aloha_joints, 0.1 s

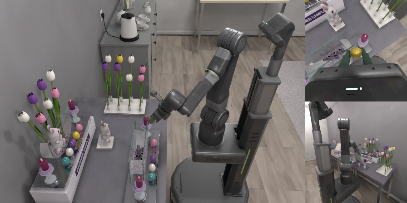R joints -46 3 117 -38 59 95, 393 98 222, 45 -30 -84, -49 -87 4, 35. Torso joints 350. Base. Camera 329 1035 1123, 5 -77 -64, -100 -6 -1
[-0.796, 0.060, 2.048, -0.670, 1.025, 1.650, 0.31, 0.350, 0.000, 0.000, 0.000]

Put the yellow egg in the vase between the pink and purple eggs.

[-0.882, 0.124, 2.143, -0.719, 0.888, 1.778, 0.29, 0.350, 0.000, 0.000, 0.000]
